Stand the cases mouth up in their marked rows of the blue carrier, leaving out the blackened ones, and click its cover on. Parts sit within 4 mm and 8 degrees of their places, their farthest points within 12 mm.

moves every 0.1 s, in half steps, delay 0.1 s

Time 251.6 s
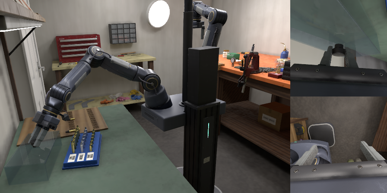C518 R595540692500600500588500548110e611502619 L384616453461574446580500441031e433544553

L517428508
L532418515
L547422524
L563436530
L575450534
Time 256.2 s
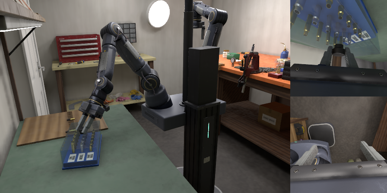C518 R596540693500600500588500548110e611502619 L426615474458573446580500439031e456516560

hold
hold
L501516502
L501510502
L501502502
L503494501
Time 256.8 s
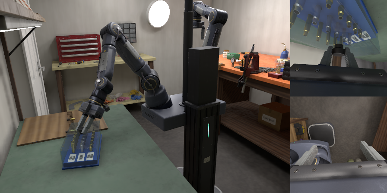C518 R595540693500600500588500548110e611502619 L426615474459573446580500439031e456516560

hold
hold
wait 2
L501498502500500500529
hold
hold
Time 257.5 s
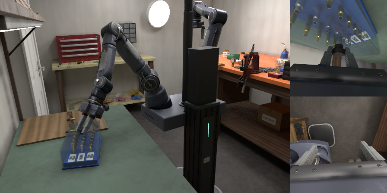C518 R595540692500600500588500548110e611502619 L426615474459575447580500439031e458515560

hold
hold
hold
hold
L502492499
L503480501
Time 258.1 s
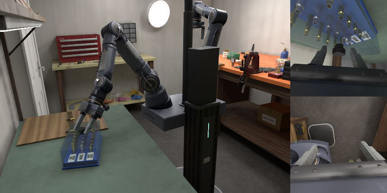C518 R595540693500600500588500548110e611502619 L426615474459574447580500439060e458515560

L507464507
L512452514
L514458517
L517470518
L515478519
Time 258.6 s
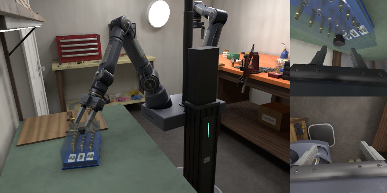C518 R595540693500600500588500548110e611502619 L428606477459574447580500439060e472508560

L515480519
L514478517
L518474519
L522470526
L525470534
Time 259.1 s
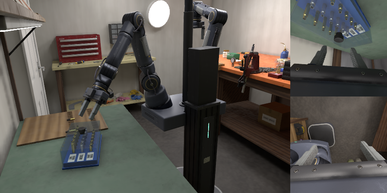C518 R595540692500600500588500548110e611502619 L432600482459574447579500439060e486503561

L526470535500500500500
L524474529
L518480524
L509488513
hold
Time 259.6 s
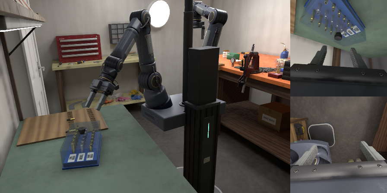C518 R595540693500600500588500548110e611502619 L438593490459574447580500440060e495500572

hold
hold
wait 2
L499502498
hold
hold
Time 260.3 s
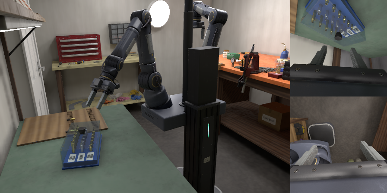C518 R595540693500600500588500548110e611502619 L439592490460574447580500439060e495500573

hold
hold
hold
hold
hold
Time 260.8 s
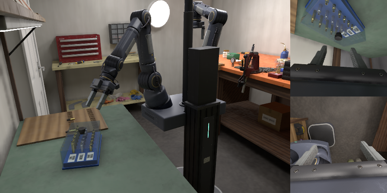C518 R595540693500600500588500548110e611502619 L439593490460574447580500439060e495500573

hold
hold
hold
hold
hold
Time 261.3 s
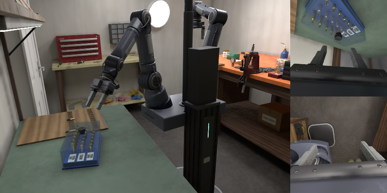C518 R595540693500600500588500548110e611502619 L439593490460574447580500439060e495500573

done
